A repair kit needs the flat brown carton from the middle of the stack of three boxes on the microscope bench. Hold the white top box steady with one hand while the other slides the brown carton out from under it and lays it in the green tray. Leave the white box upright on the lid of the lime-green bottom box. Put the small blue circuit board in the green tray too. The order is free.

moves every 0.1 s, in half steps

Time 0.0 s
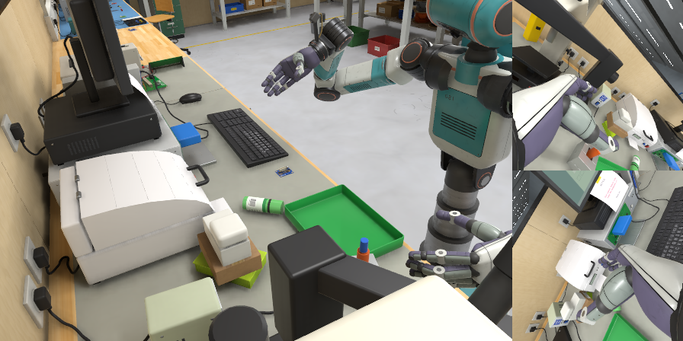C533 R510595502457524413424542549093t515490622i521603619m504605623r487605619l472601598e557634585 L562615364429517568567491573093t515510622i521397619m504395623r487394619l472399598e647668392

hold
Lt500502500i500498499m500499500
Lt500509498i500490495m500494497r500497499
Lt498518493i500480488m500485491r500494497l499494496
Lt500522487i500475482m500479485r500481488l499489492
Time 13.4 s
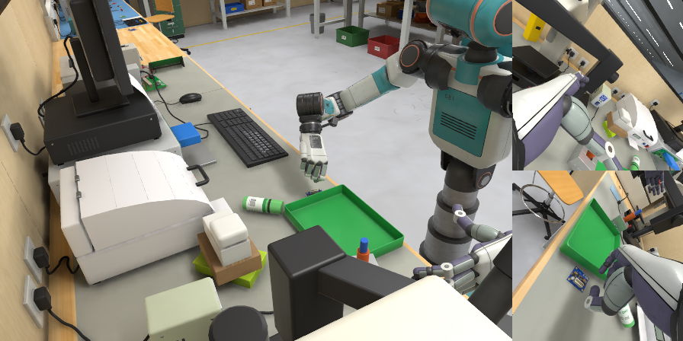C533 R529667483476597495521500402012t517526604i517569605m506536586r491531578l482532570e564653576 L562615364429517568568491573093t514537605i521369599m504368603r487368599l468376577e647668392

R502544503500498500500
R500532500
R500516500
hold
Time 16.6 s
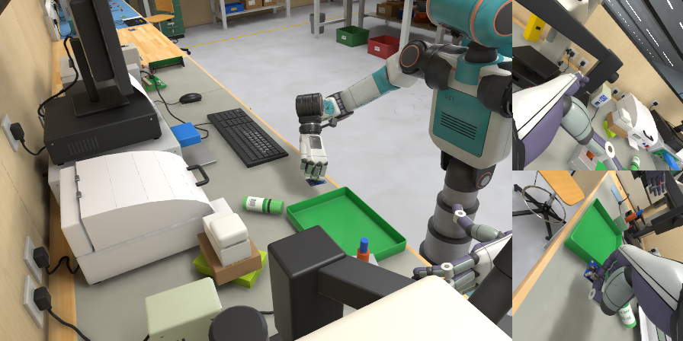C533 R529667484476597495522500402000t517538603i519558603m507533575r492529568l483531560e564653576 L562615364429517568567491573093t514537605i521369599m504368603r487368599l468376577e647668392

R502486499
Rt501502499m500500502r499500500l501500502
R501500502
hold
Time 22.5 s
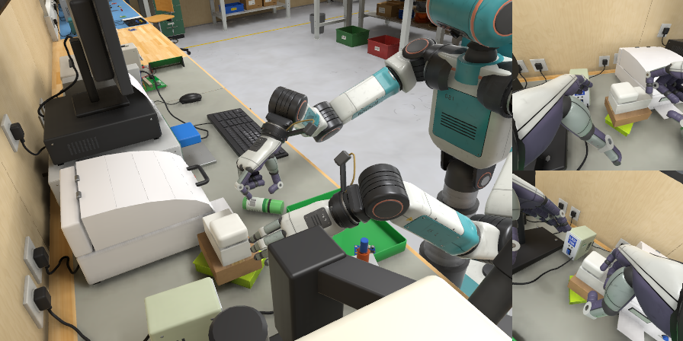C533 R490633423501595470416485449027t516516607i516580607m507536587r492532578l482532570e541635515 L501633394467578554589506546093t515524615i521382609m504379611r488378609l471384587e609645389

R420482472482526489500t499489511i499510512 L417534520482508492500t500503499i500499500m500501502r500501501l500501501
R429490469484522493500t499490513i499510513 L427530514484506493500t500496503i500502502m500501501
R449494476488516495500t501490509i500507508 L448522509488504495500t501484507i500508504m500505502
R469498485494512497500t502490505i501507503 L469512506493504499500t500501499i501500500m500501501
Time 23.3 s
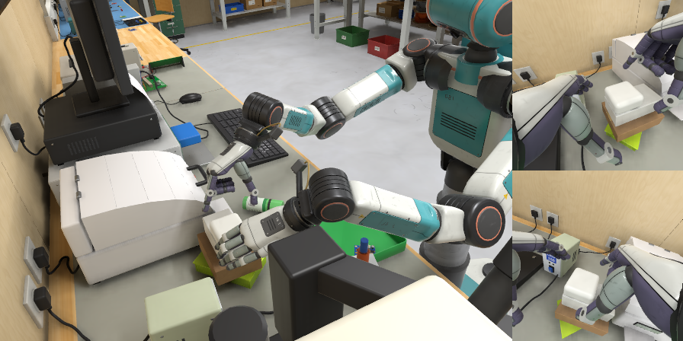C533 R475631416501592460408486464063t517492622i515602619m507536587r492532578l482532570e541627505 L487640396474585546592507540093t515524615i521382610m504380613r488379610l471385587e596636396

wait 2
Rm500501501
Ri502500500m499506511r499501503l500501502
Ri504500501m498525529r498511526l498505514
Ri505500501m497547535r494540542l494523530
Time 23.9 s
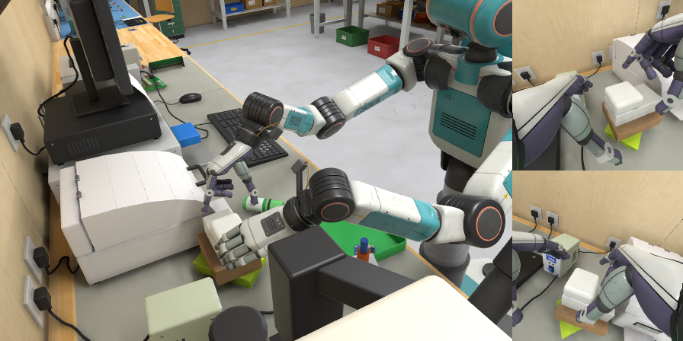C533 R475631416501592460408486464069t515489622i517603619m505543599r490533585l481533574e541627505 L487640396474585546592507540093t515524615i521382610m504380613r488379610l471385587e596636396

Rm499554525r498563537l489551531
Ri502500500m500544510r499557518l491558517
Rm500527500r499534502l493547500
Rm500513499r500516497l500522495
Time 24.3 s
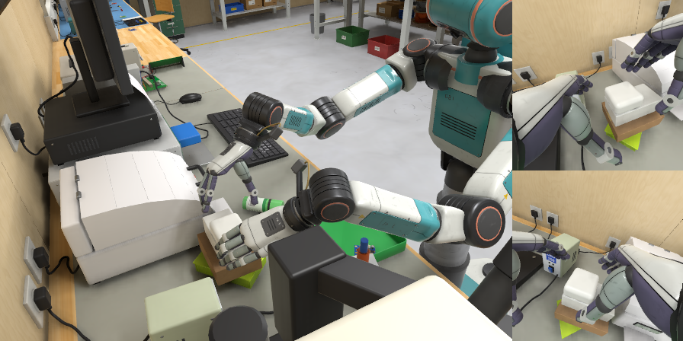C533 R475631416501592460408486464093t515490622i521603619m504602623r488598622l470595602e541627505 L487640396474585546592507540093t515524615i521382610m504380613r488379610l471385587e596636396

Rr500509497l501510495
Rl501505497
Rr500503499 Le507484480
Le514474464
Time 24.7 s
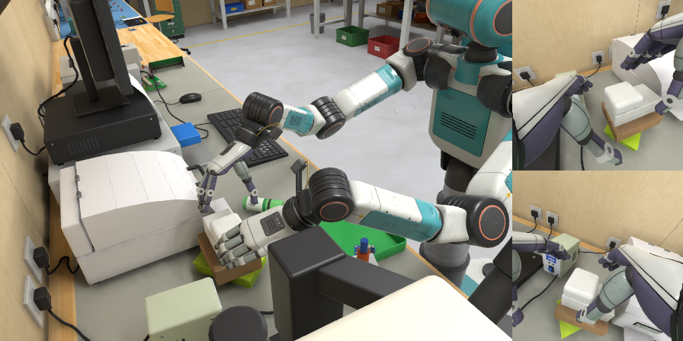C533 R475631416501592460408486464093t515489622i521603619m504605623r488605619l471602598e541627505 L486640396474585546592507540093t515524615i521382610m504380613r488379610l471385587e596635394

Le514472464
Le513476470
Le513470470
Le510474476
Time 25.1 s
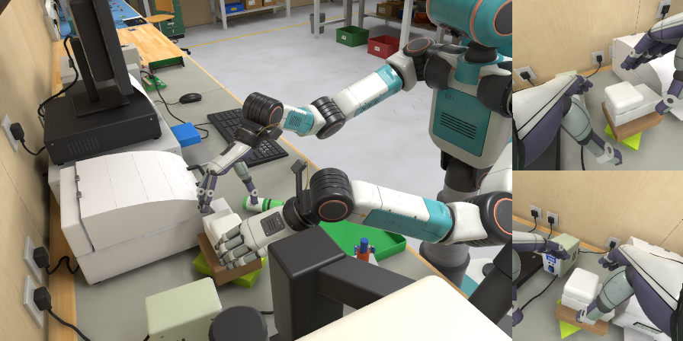C533 R475631416501592460408486464093t515489622i521603619m504605623r488605619l471602598e541627505 L487640396474585546592507540093t515524615i521382610m504380613r488379610l471385587e600629387

hold
hold
hold
hold
R500506496t500502500m500499500r500499500l500499500 L495510503
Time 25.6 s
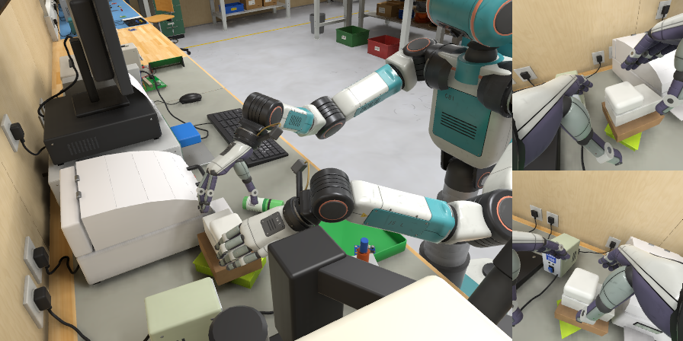C533 R475631416501592460408486464093t515489622i521603619m504605623r488605619l471602598e541627505 L487640396474585546592507540093t515524615i521382610m504380613r488379610l471385587e600627386

R494516490i500499501r500498500l500499501 L486526508t500501500m500501501r500501501l500501501
R488530484t500503501r500498500l500498501 L474546515499498498500
R488536479t500508501i500496501m500498500r500497500l501498501 L467560519
R491536484498500501500t500502500i500498501 L469560518
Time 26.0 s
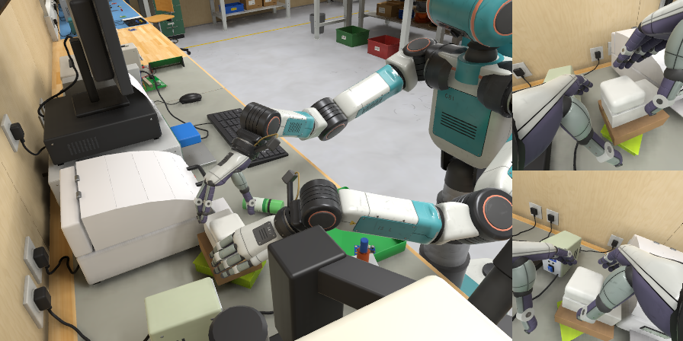C533 R473637412501592460408486464093t515493623i521602620m504604623r488603619l471600599e542627502 L481649399474585546591506540093t515525615i521382610m504380614r488380611l471386588e597629391

R494532490t500501500m500500499r500496500l500497501 L476552514
R496526493t500505501i500497501m500498500r500496500l500497502 L482542513
R500520496t500500499i501500500m500498500r500498500l500501500 L486536512
R502512499t500503499i500498501m500494500r500496500l500500501 L492530509
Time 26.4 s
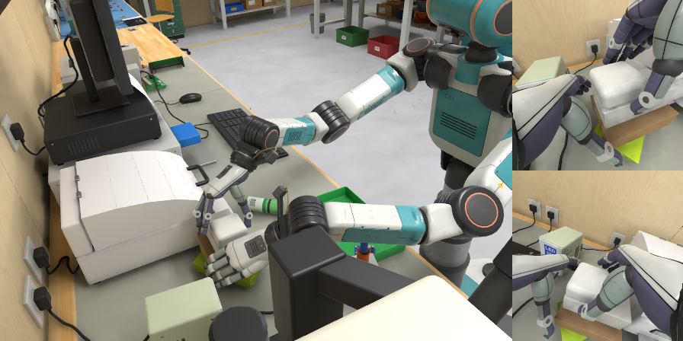C533 R472643411501591460408485464088t515498623i521599621m504602623r488598619l472597601e543629501 L477660402474585546591506540093t515525615i521382610m504381614r488380611l471386588e593631396

Rt500504499i500496501m500492500r500493500l500497501 L495524507
R500498500t500508499i500492502m500490500r499490500l500494503 L498512504
Rt500510500i500490502m500489500r499489500l500492503
Rt500511500i500490502m500489500r500496500
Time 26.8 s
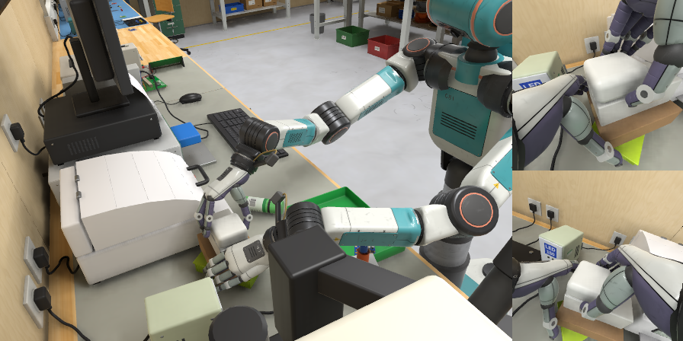C533 R472644411501591460408485464074t515503622i521593622m504591623r487589620l472593603e543629501 L476663402474585546591506541093t515525615i521382610m504381614r488380611l471386588e593633398

Rt500502500i499500500m500501500 L501498502t500499500i500502501m500503501r500504502l500499500
Rt500510500i500498500m500502500r500502500 Lt500495502i500506504m500506504r500507505l501502502
Rt501517500i500493501m500501500 Lt500491503i500509506m500509506r500510506l501506505
Rt501517500i500491502m500498500 Lt500489505i500511507m500511507r500511507l501509507
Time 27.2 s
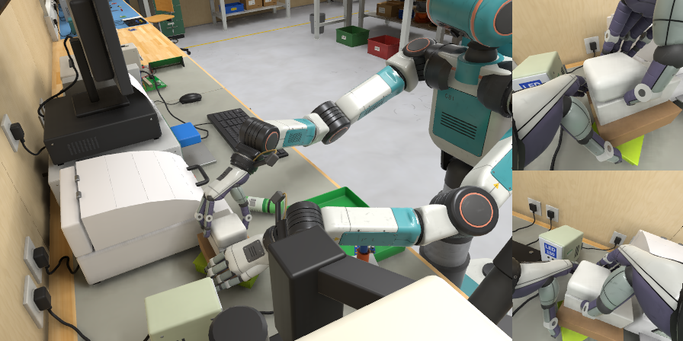C533 R472644411501591460408485464071t515505622i521593622m504589623r487589620l472589604e543629501 L476663403474585546591506541093t515521616i521387613m504386618r488386615l471387590e593633398

Rt501520498i500486502m500492499r500499500l500499501 Lt500497502i500511506m500511505r500511504l500510508
Ri499484502r500495500l501496502 Lt500504498i500504502m500507502r500505502l500508506
Rr500494500 L500500500502500499500t500497500i500502500m500500499
Rt501522498i499487501m500497500 L501502502t500487503i500503500
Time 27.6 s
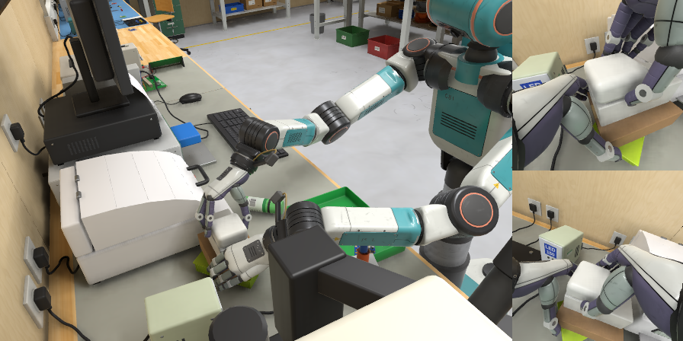C533 R472643411501591460408485464069t515504622i521591622m504586623r487586620l472586605e543629501 L476663402474585546591506541093t516521617i521392617m504393621r488395619l472398598e593632398

Ri500489501r500498500 Lt500481505i500505501m500499499
R500494500 Lt500487504i499507502m500503501
R500488500 L502500499t500488502i499512504m500508502r500502500l500501501
R502482499 L506500494498496501500i499514505m500510503r500504500l500502501
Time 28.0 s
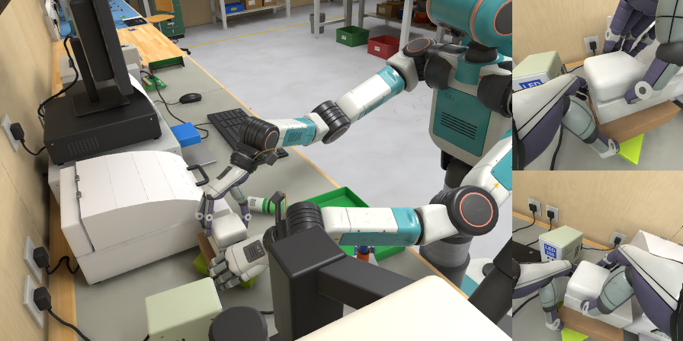C533 R472643411501591460408486465069t515505623i521590622m504586623r487586620l473585606e543629501 L476663403474585547591505540093t516512620i521391616m504392621r488395619l472399599e593632398

R503482501 L515500487498490501500t498488502
R503488501 L527498475500484500500
L538498465500480500500e543518462
R500496500 L540500461500478500500e546518460
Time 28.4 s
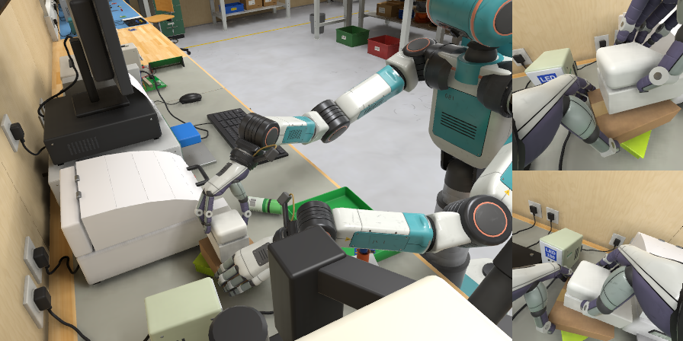C533 R472641411501591459408485464069t515505623i521591622m504586623r487586619l473585606e543628500 L480663399470585544587506548093t516512621i521392617m504393622r488399619l472401599e599636392

L539500464500478500500
L531498473500482500500t496489501m501508502
L520498482500488500500t496492501i500510504m501506502
L511498491t499497500i500503501m500502500
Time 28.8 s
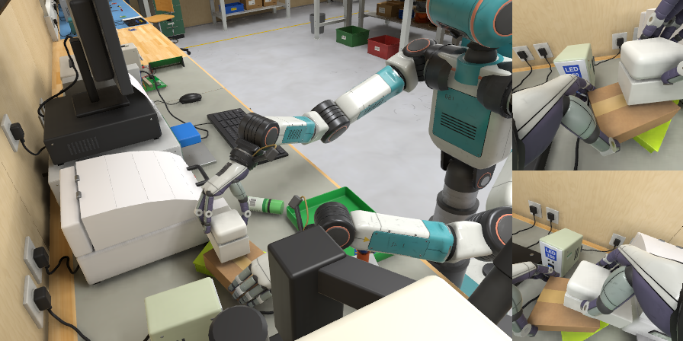C533 R472640410501591459408485465069t515505623i521591622m504586623r487586620l473585606e543628500 L487663391464585538579506561093t517511621i521392617m504393622r488399619l472401599e606639387

L503500498t501500500i500500499m500500499
Lt501501499i500500499m500500499r500499500l500499499
Lt500501499i500500499m500500499r500498500l500498499
Lt500501499i500499500m500499500r500498500
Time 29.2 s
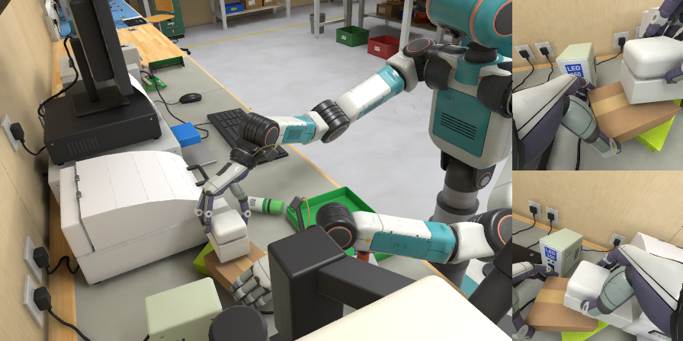C533 R472640410501591459408485465069t515505623i521591622m504586623r487586619l473585606e543628500 L488663391464585538579506562093t518514620i522390615m504391620r488397619l472399599e606639387

Lt499503498i499497498m500497498r500497500l500496498
Lt499507496i499494496m500493495r500492498l500493495
Lt498510495i500493494m500491493r500488494l501493495
Lt496507497i500496497m500494496r500489493l500491493
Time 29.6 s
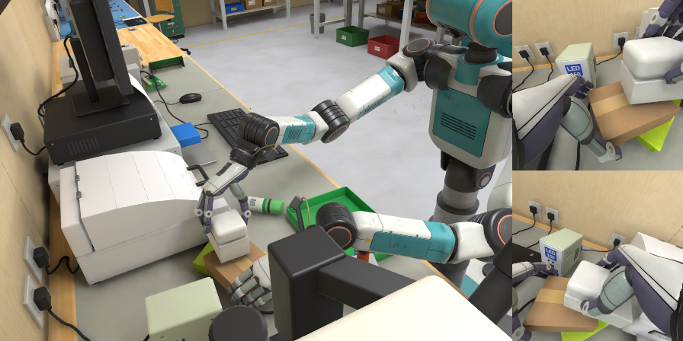C533 R472640410501591459408485465069t515505623i521591622m504586623r487586619l473585606e543628500 L488663391464585538579506562093t517520617i521384611m504385616r488390617l472393595e606639387

Lt499504498r500492494
Li500501501
L501496502t501500500
L499488503r500499500l500499499
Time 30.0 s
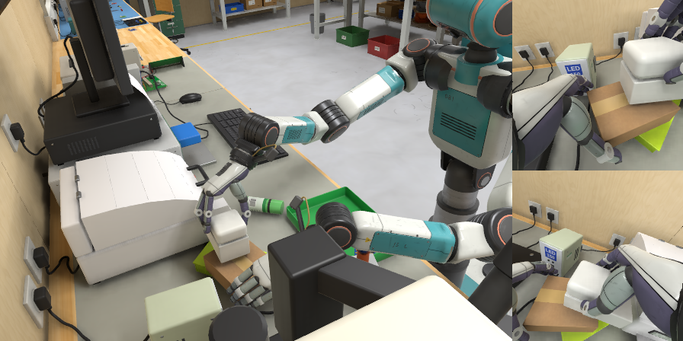C533 R472640410501591459408485465069t515505623i521591622m504586623r487586620l473585606e543628500 L488662391464585538579506562093t515523616i521383611m504382615r488382611l472387590e606639387

L497478506
L482478522502502499500
L471484537504504495500
L466496542504504495500
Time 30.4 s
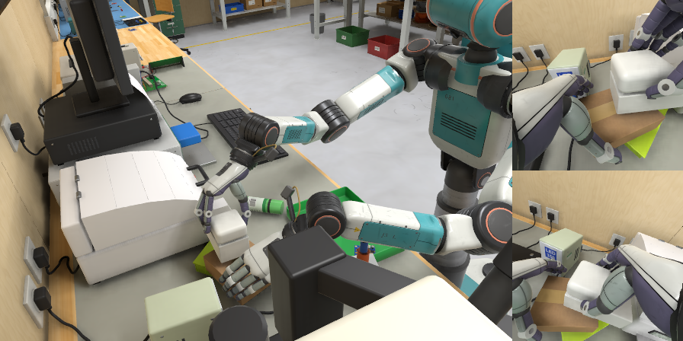C533 R472640410501591459408485465069t515505623i521591622m504586623r487586620l473585606e543628500 L483659397466585541580503560093t515523616i521384611m504382615r488381611l472387589e602637389

R501498502 L469506538502502496500
L480514525
L492516514
L500512504500500500500
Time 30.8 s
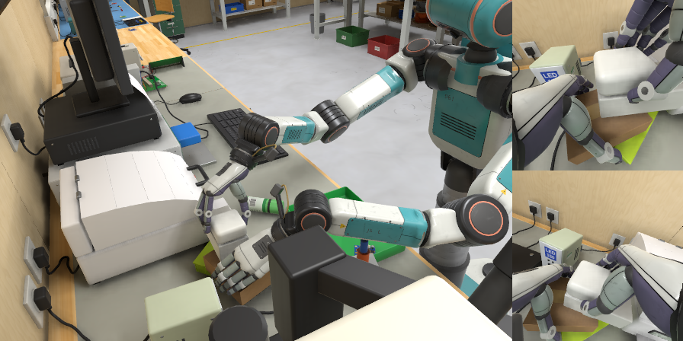C533 R472641411501591459408485465069t515505623i521591622m504586623r487586619l473585606e543628500 L479662401467585542580502560093t515523616i521384611m504382615r488381611l472386589e597636394

L501504502
hold
Lt500498501i500501501m500501501r500502502l500502502
Lt500494502i500505503m500505503r500506504l500505505
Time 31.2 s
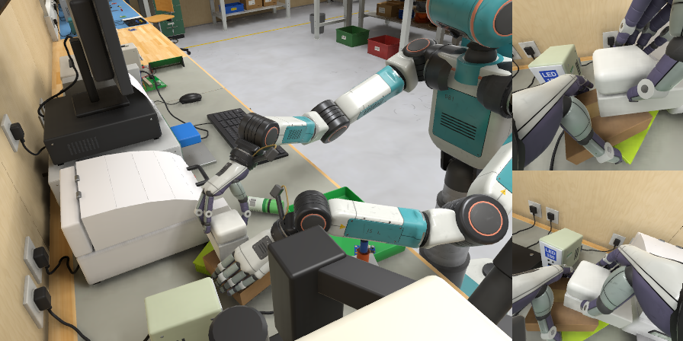C533 R472641411501591459408485465069t515505623i521591622m504586623r487586620l473585606e543628500 L479662401467585541580502560093t515523616i521384611m504382615r488382612l472386589e597636395

Lt500491504i500508505m500508505r500509506l500508507
Lt500489505i500511506m500510506r500511506l500510508
Lt499496503i500511506m500511505r500501500l500501501
Lt498504498i500506504m500510504l500497498
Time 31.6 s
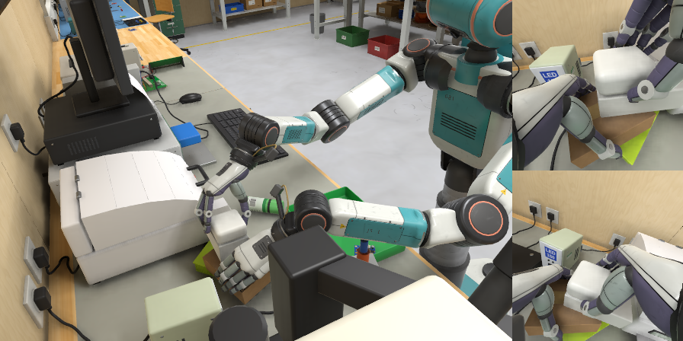C533 R472640411501591459408485465069t515505623i521591622m504586623r487586620l473585606e543628500 L479662401467585541580502560093t517519618i521392617m504393621r487388616l471393595e597636395

Lt497497500i500500499m500498498r500504502l500504503
Lt500493501i500500499m500496498r500501501
Lt501487504i500503501m500499500r500501501l500504503
Lt500493502i500504502m500502501r500503501l500504502
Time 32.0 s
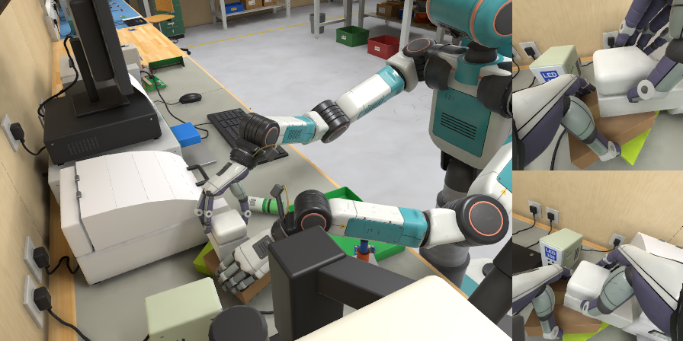C533 R472640411501591459408485465069t515505623i521591622m504586623r487586619l473585606e543628500 L479662401467585541580502560093t517516619i521392617m504392621r487388616l471394596e597636394

Lt498495501r500504502
Lt497495501i500505501
Lt497493501l500501500
Lt498492502i500506502m500502501r500505502
Lt498491502
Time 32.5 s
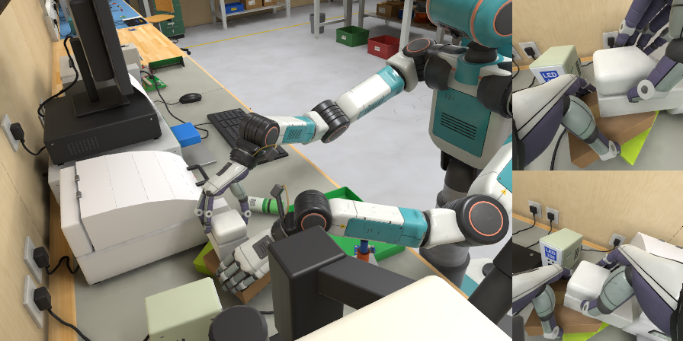C533 R472640411501591459408485465069t515505623i521591622m504586623r487586619l473585606e543628500 L479662401467585541580502560093t517514619i521393617m504394621r487389617l471396596e597636394

L503502501t498490502i500507503r501506502
L510500494t497489502i500508502m500503500l500501501
L522496485t497489502
L539494487t496488502i499510503m500504501
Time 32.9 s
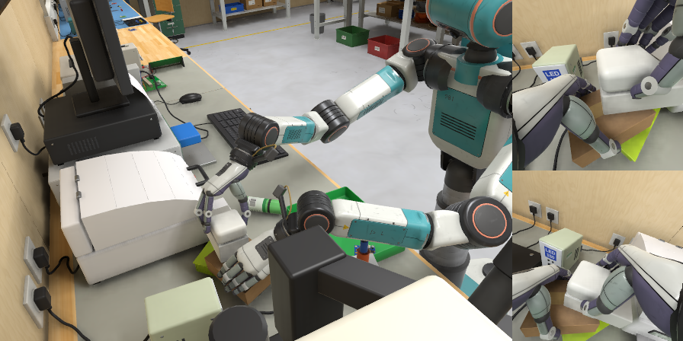C533 R472641411501591459408485465069t515505623i521591622m504586623r487586619l473585606e543628500 L481662400468585541580502560093t518513620i521393617m504394621r488390617l471396596e599637393

L554492495r500504501
L569492512e558520460
L578492525
L583494533i500509503r501501501l500502501
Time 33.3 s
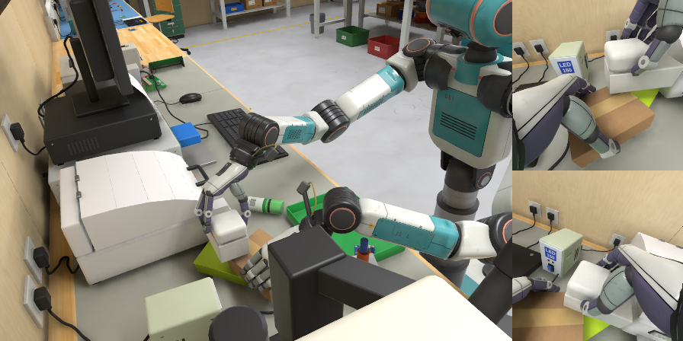C533 R472640410501591459408485464069t515505623i521591622m504586623r487586619l473585606e543628500 L493661401467585541580502560093t517513620i521393617m503394622r487391617l471395596e611642385

L581492534
L567472533
L551450529r500507503
L531450522
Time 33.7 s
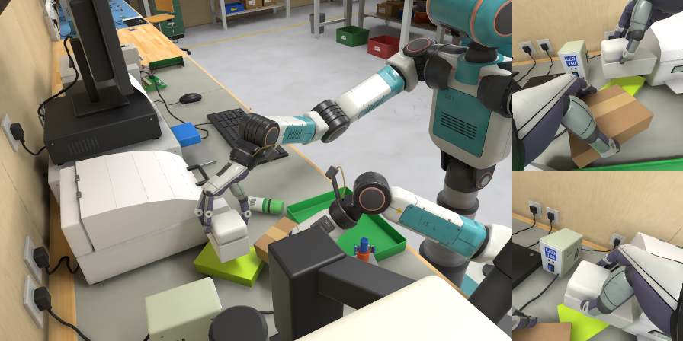C533 R472641410501591459408485464069t515505623i521591622m504586623r487586619l473585606e543628500 L510656408467585541580502560093t517512620i521398619m503393622r487389617l471395596e621644380

L517464513t496489501i500502500m502506500r500509503l500502502
L507480508m502506501
Rt502521497i499490501r501498500 Ll501503502
Lr501506502l501505503
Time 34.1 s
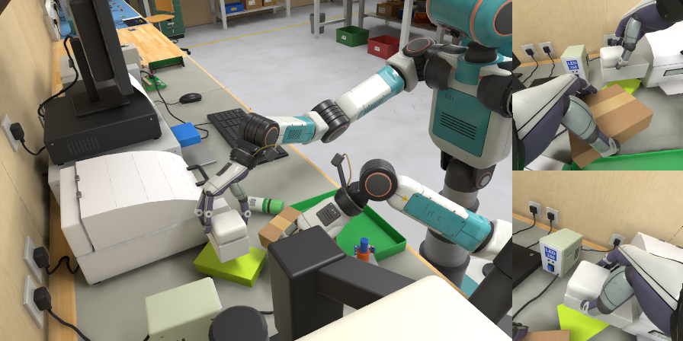C533 R472641411501591459408485465069t515505622i521591622m504586623r487586619l473585606e543628500 L512651410467585541580502560093t517512621i522398619m503393622r487391617l471395596e621643379

Lt495490501m502507501r501505502
Lt494490501l501504502
hold
hold
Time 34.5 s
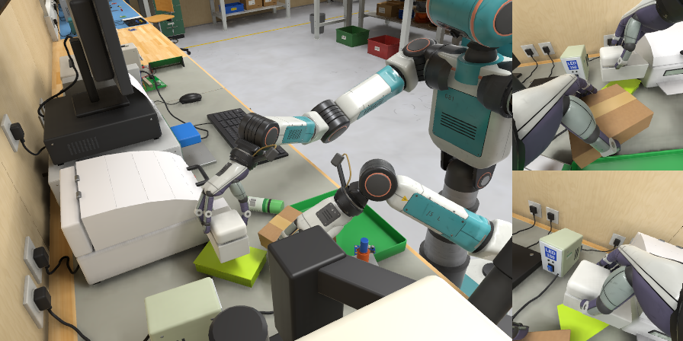C533 R472641411501591459408485465069t516506622i521591622m504587623r488586619l473585606e543628500 L512651410468585542580502560093t517512621i522398619m503394622r487390617l471396597e620643379

L501496502
Lt493490500r501507502l501502501
hold
L503498501
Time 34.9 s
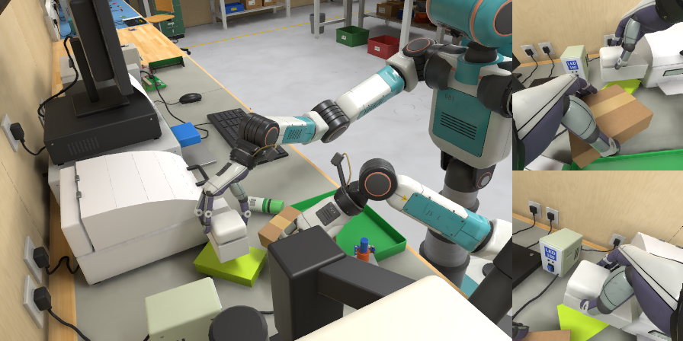C533 R472641411501591459408485465069t516506622i521591622m504587623r488586619l473585606e543628500 L512651410468585542580502560093t516512621i522398619m503393622r487391617l472396596e620643379

Rt500521497m500496500 Lt494491500r501504502l500503502
L506498506500502500500
L513498515499504503500
L527496531498508504500i499501500m502507501r501508503
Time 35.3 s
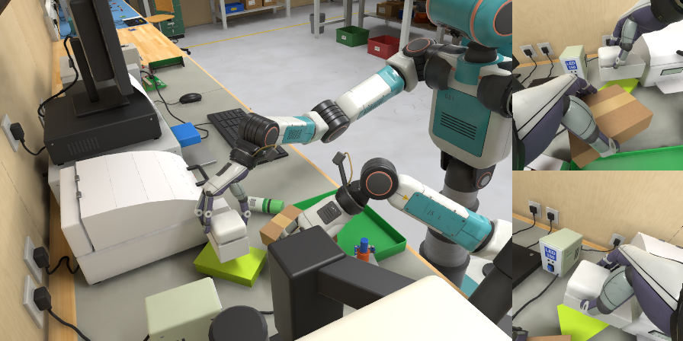C533 R472641411501591459408485465069t516506622i521591622m504587623r488587619l473585606e543628500 L513651411468585542581502559093t516512621i522398619m503393622r487389617l471395596e621644379

L541494548497514506500e525506491
L553494564498520508500e531508489
L561496576498522508500e531512494
R501502502 L564494581496522509500
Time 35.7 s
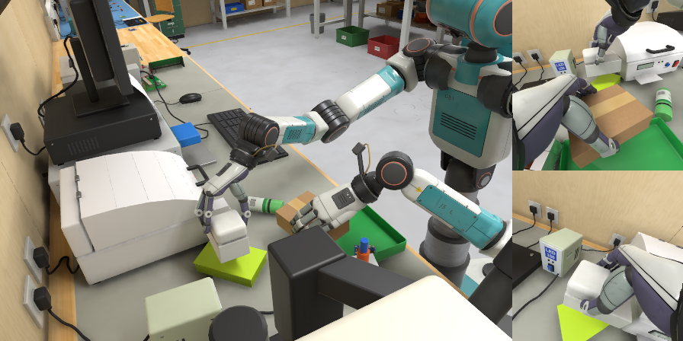C533 R472641410501591460408485464069t516506622i521591622m504587623r488587619l473585606e543628500 L522650423468584544587507549093t516512621i521398618m503394622r487390617l471396596e627646377

R501512502t499521498 L565494583496522509500
R501526502 L561504576498522508500
R500534500 L553520564497518506500t495492500r501508503l501504502
R500534500 L538540547498512504500
